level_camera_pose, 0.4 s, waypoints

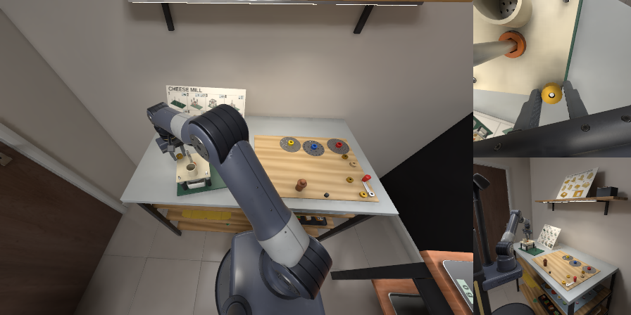R -261 559 452, 0 100 0, -81 0 -59, 34. Base. Camera 679, 0 78 62, 100 0 0
R435640363500600500419500441034 B500500500

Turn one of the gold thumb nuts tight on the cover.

R435640363500600500494500400034
